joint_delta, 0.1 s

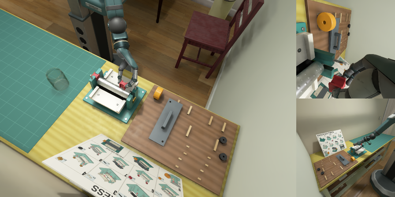R joints 46 30 111 -25 -68, 495 -482 174, 3 -83 -56, 100 4 0, 24, tips 23 33 125, 22 70 127, 4 73 125. Torso joints 694. Base. Camera 727 -799 790, -14 44 -89, 88 47 9

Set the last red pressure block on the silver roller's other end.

R491504470537512485t501509498i500492498m500500500 B500500500
